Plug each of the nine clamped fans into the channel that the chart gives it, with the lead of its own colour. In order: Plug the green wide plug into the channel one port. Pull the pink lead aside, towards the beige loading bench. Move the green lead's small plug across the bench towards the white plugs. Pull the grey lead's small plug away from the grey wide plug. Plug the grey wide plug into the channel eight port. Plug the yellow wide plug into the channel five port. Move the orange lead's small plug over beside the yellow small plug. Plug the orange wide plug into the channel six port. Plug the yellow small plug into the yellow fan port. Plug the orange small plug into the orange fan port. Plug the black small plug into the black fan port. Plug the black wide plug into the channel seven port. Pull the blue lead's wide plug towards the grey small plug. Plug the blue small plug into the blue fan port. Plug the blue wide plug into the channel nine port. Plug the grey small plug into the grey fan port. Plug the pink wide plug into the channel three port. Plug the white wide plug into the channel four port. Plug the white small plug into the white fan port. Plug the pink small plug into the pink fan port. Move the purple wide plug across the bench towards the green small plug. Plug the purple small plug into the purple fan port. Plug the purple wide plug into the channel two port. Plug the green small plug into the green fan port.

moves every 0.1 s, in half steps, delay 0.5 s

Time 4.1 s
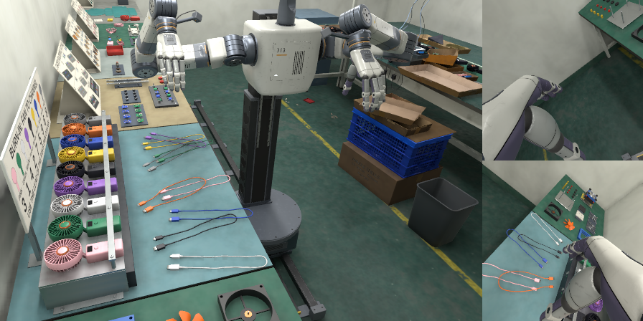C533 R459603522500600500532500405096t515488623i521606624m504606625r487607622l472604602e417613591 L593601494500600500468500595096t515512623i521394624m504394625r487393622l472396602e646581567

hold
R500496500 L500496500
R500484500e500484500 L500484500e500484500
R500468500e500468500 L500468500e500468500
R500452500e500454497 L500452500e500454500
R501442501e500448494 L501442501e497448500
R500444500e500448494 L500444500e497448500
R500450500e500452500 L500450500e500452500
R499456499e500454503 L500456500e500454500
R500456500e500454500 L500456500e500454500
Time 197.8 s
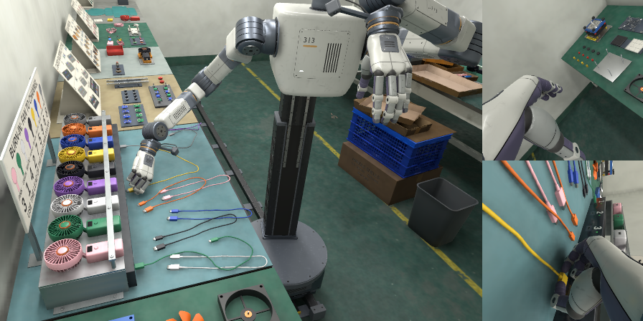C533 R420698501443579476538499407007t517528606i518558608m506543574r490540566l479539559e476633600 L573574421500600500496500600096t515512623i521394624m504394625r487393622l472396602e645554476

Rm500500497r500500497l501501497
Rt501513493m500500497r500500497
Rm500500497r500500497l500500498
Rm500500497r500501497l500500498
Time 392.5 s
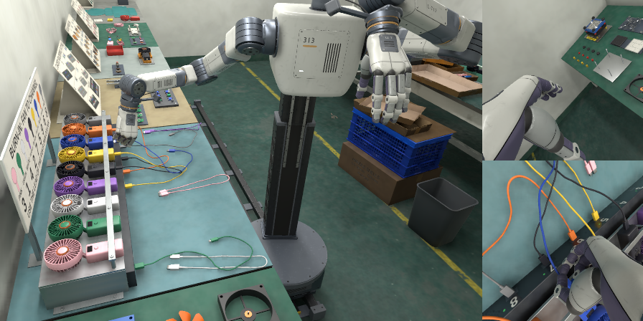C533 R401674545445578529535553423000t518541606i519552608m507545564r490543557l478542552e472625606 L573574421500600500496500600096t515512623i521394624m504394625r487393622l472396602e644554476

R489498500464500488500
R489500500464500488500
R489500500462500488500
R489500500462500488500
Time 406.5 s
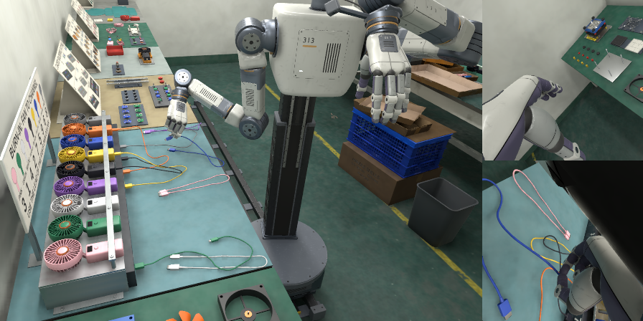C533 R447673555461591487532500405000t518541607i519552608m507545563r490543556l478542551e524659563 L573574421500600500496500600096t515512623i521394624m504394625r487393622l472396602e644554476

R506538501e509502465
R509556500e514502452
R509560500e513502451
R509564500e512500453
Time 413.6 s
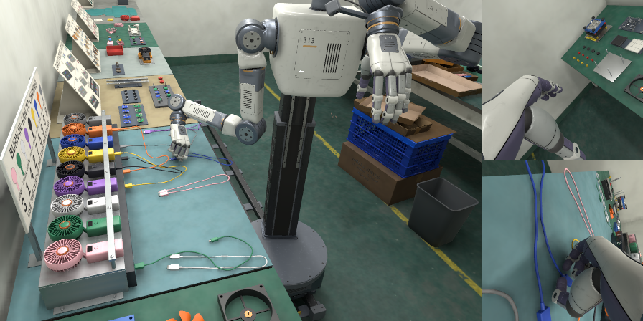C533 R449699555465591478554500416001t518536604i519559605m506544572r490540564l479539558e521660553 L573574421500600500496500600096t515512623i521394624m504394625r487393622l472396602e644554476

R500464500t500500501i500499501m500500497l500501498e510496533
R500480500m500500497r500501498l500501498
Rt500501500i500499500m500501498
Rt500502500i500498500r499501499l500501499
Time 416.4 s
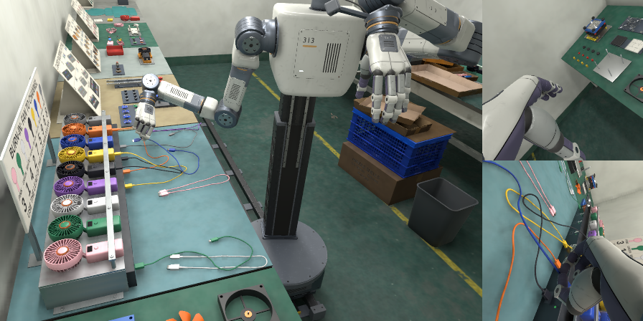C533 R415675551460587471541489410000t518541606i519554608m507545563r490543556l478541551e499655577 L573574421500600500496500600096t515512623i521394624m504394625r487393622l472396602e644554476

Rt500504498i500496498
Ri501496498r500499500l501500501
Rm500499501
Rr500500501
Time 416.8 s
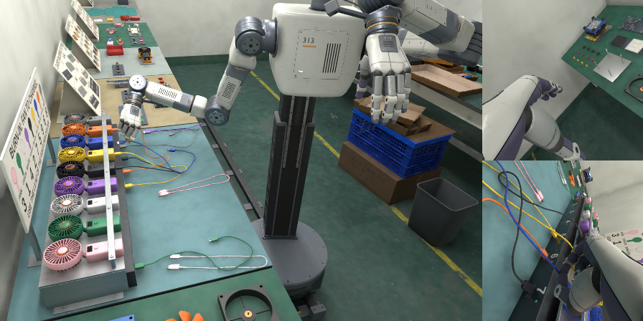C533 R404674543459586471540488409000t518541606i519554608m507545563r490543556l478541551e489652576 L573574421500600500496500600096t515512623i521394624m504394625r487393622l472396602e644554476

hold
hold
hold
hold
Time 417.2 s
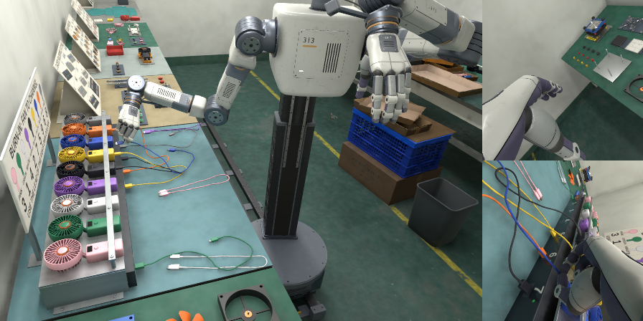C533 R404674542458586471540488409000t518541606i519554608m507545563r490543556l478541551e488652576 L573574421500600500496500600096t515512623i521394624m504394625r487393622l472396602e644554476

Re502498510
Re505488539
Re505476570
Re502466586
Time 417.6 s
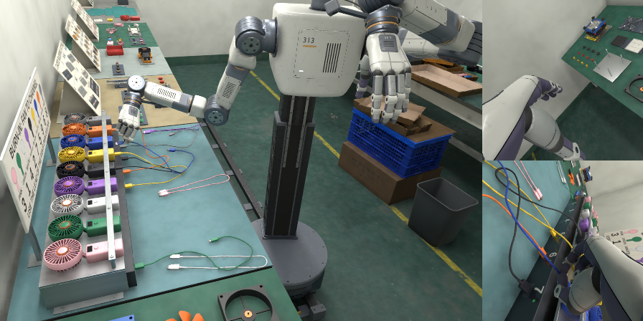C533 R404674542458586471540488409000t518541606i519554608m507544564r490543557l478541551e489652576 L573574421500600500496500600096t515512623i521394624m504394625r487393622l472396602e644554476

Rt500505497i500495497r500500499e500460585
Rt500506497i501494497m500501499e495454581
Rt501507496i502493496e492446577
Rt501508495i502492495e488442573
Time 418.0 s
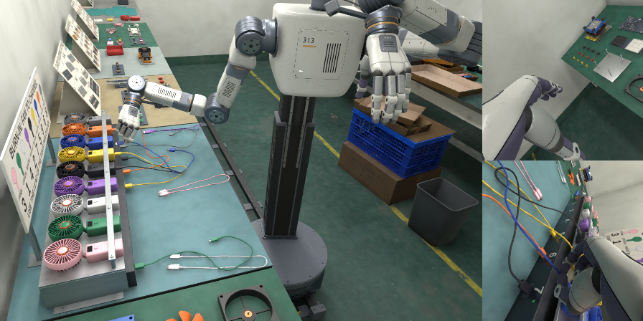C533 R404674542458586471540489409000t518541606i519554608m507544564r490543557l478541552e489651578 L573574420500600500496500600096t515512623i521394624m504394625r487393622l472396602e645554476

Rt501509495i501491495l500500499e483438569
Re481434564
R509500504t500508495i500493495e490444552
R530502511t500505497i501495497e518468538
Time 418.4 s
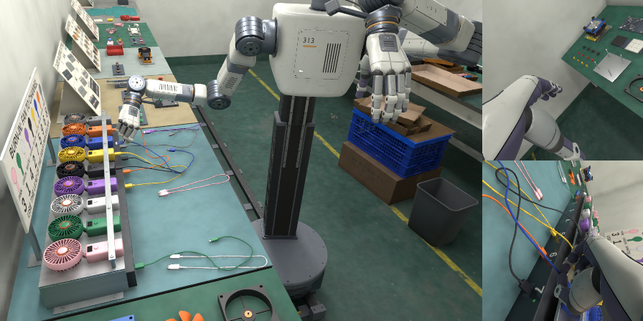C533 R404674542458586471540489409000t518541606i520553608m507545563r490543556l478541551e488641598 L573574421500600500496500600096t515512623i521394624m504394625r487393622l472396602e644554476

R554508517t500504498i501496498e548492530
R571514522500502500500l500500501e569502526
R578524525503504499500m500500501
R578532525507506499500
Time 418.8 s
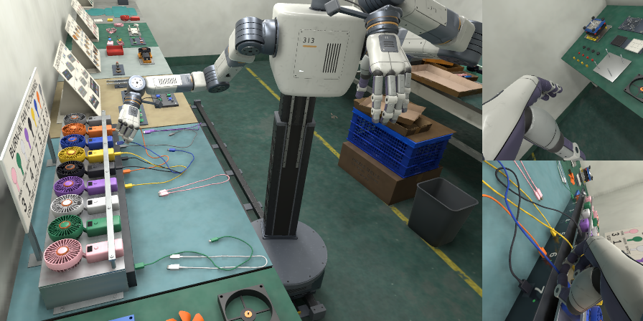C533 R404674542458586471540489409000t518541606i519553608m507545563r490543556l478541551e485632608 L573574421500600500496500600096t515512623i521394624m504394625r487393622l472396602e644554476

R575540522511506500500
R574544521513506499500l501500500
R573544523513508499500e558476527
R573546523512508498500e545456537
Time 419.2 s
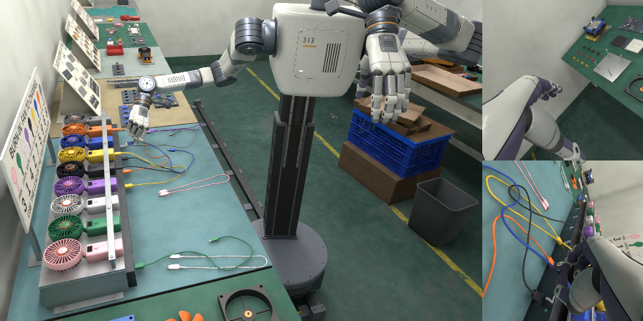C533 R414676546458586471539489409000t518541606i519553608m507545563r490543556l478541551e492628615 L573574421500600500496500600096t515512623i521394624m504394625r487393622l472396602e644554476

R569548521e532450538
R563554521503502499500e522456529
R553554519e513466521
R539546515e503476514
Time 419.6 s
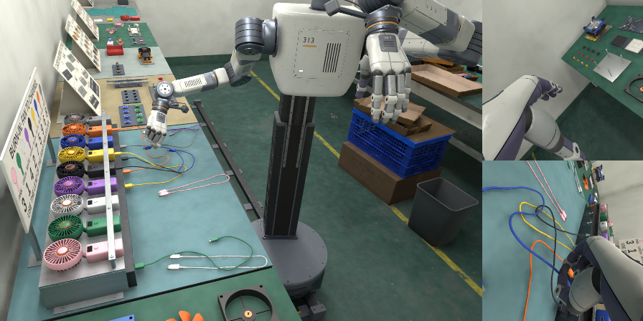C533 R429684551457588480535495406000t518541607i519553608m507545564r490543556l478541551e507628618 L573574421500600500496500600096t515512623i521394624m504394625r487393622l472396602e645554476

R523532508t500503498i500497498m500499501r500500501l500500501e496484509
R510516502t500498499i500502499m500498504r500499502
Rt500490500i499510500m500499508r500499505l501498505
Rt500487502i499512500m500500505r500499506l501498507
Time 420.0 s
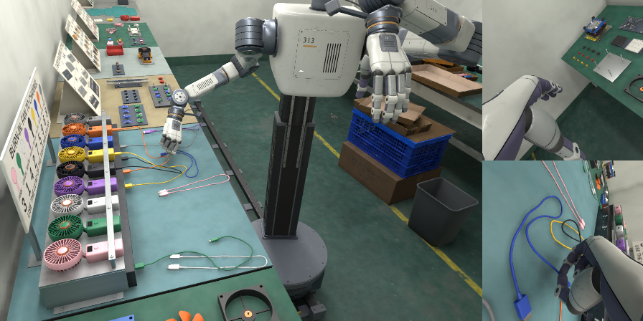C533 R442693555457589485532499405000t518541607i519553608m507545564r490543556l478541551e514620625 L573574421500600500496500600096t515512623i521394624m504394625r487393622l472396602e644554476

Rt500487503i498512502m500500502r500499504
Rt500490502i498509501m500500504r500500502l500500504
R499504502502500501500t500492501i498507501r500500502
Ri499505501l500500501
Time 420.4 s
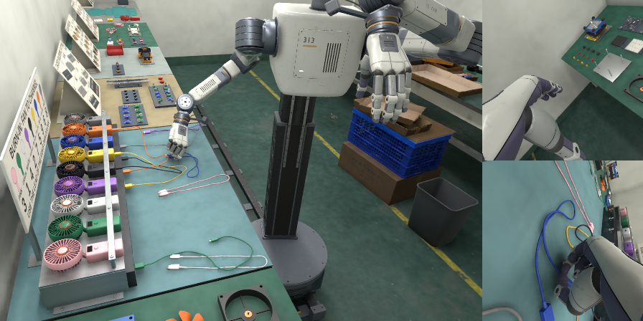C533 R446698556457589485532499405000t518540606i519554607m507544566r490542558l478541552e514616627 L573573421500600500496500600096t515512623i521394624m504394625r487393622l472396602e644554476

Rt501500500i500500501r500499502
Rt501506499i501494499m500500498r500499500l500500498
Rt501510497i501491497m500500497r500500497l501500497
Rt501509497i502491497m500500497
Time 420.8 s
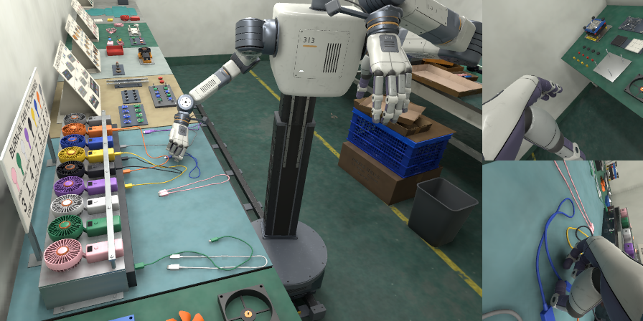C533 R446698556457589485532499405011t517528606i517566607m507544572r490542563l479539559e514616627 L573574421500600500496500600096t515512623i521394624m504394625r487393622l472396602e645554476

Rm500500497r500500497l501501497
Rt500500501i500500502m500500497r500500497
Rt500498502m500500497l500500498
Rm500500497r500500497l500500498
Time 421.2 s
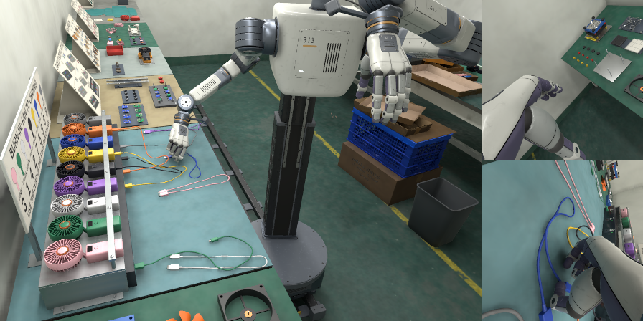C533 R446698556457589485532500405010t517529606i518565606m507544573r490541565l478539559e514616627 L573574421500600500496500600096t515512623i521394624m504394625r487393622l472396602e645554476

Rt500500501i500500502m500500497r500501498l500500498
Rt500500501l500501499
R498502499m499500500r500501501
R494498499497498507500m500500502r500500502l500500501e504502500
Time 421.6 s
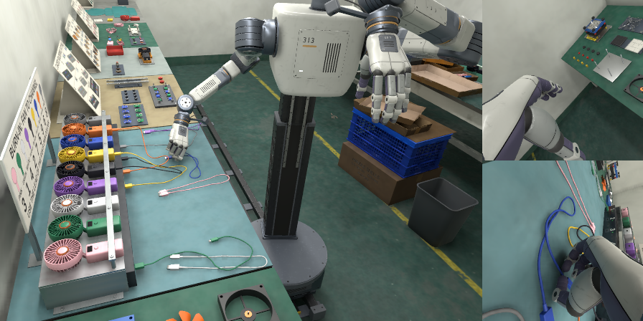C533 R446699556457589485532500405000t518536604i519559605m507544569r490541560l479540555e514616627 L573574421500600500496500600096t515512623i521394624m504394625r487393622l472396602e645554476

R486494498492496523500m500500503r500499503l500499502e516502498
R479498498490494528500m500500504r500499503l501499503e522510494
R484508497491496525500t499494502i498507501m500500506l500500502e520518489
R489512500495498515500m500500506r500500502l500500502e511518490
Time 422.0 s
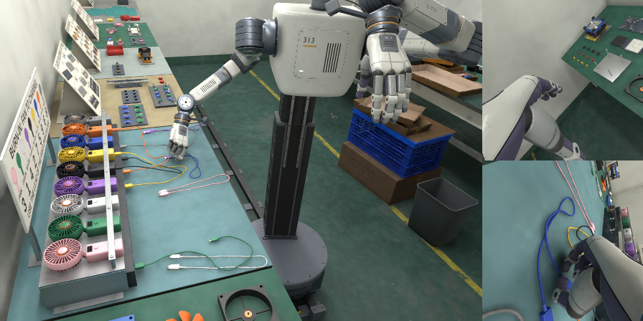C533 R446698556457589485532500405001t518535605i519558606m507544566r490542558l479541553e514616627 L573574421500600500496500600096t515512623i521394624m504394625r487393622l472396602e644554476

R494510499t500495501m500500503r500500502l500500502e505510493
R496508498499498502500t501494502i499505502m500500501e500506496
Rt501494502i499506503r500500502l500500502e499506497
Rt501494502
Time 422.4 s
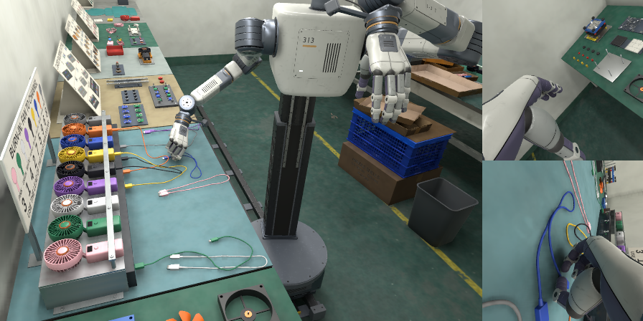C533 R443698556446582480535500406001t518535606i519559607m506544570r490541562l479540556e517617627 L573574421500600500496500600096t515512623i521394624m504394625r487393622l472396602e644554476

Rt501494502i499507503r500500502
Rr500499501l501499501
Rt501495502i498508504
R495498502501488498500t501497502i499505503e474486509
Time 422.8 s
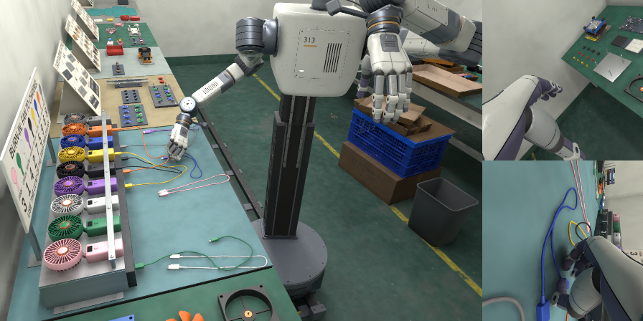C533 R442698556442579478536500407007t517531605i518562606m506544574r490541564l479540558e518619626 L573573421500600500496500600096t515512623i521394624m504394625r487393622l472396602e645554476

R493490506502476495500t501500500i500500501l500500499e450472515
R485490504502472494500t501505498i501494498m500500497r500500498l500500498
R481494498502478496500t500509496i502489495r500500497l500500497
R483506495501488498500t500500501i500501501m500500501r500500501l500500501
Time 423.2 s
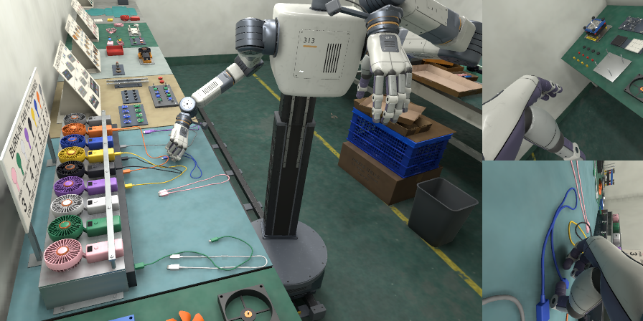C533 R442698556442579478536500407011t517528605i518564606m506544574r490540566l479539560e518619626 L573574421500600500496500600096t515512623i521394624m504394625r487393622l472396602e644554476

R488516493
R493516495
Ri499503501
Ri499504502
